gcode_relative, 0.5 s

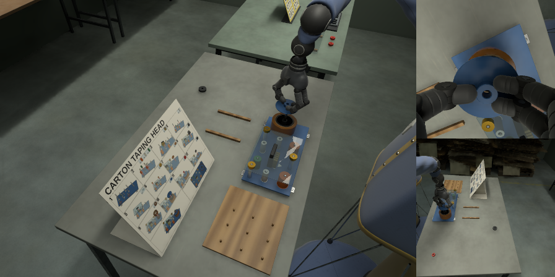R 539 -184 146, 0 0 -100, -95 31 0, 18, tips 0 -22 158, 15 18 160, -15 19 160. Base. Camera 284 740 903, 39 -57 -73, -82 -57 0

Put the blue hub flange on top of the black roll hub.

G91 G1 X-5.1 Y2.4 Z-2.5 A0.0 B0.0 C0.0 S3.2
